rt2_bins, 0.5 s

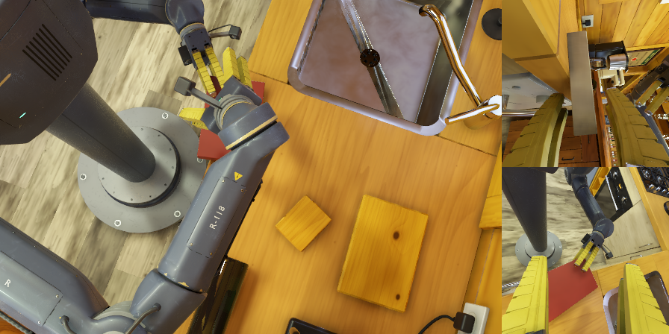R 314 183 185, -61 30 -73, 6 94 33, 110. L 299 219 14, 85 -53 0, 0 0 100, 66. Camera 545 -32 1002, -9 16 -98, 81 58 2

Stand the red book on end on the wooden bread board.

0 128 128 128 128 128 128 2 128 128 128 128 128 128 231
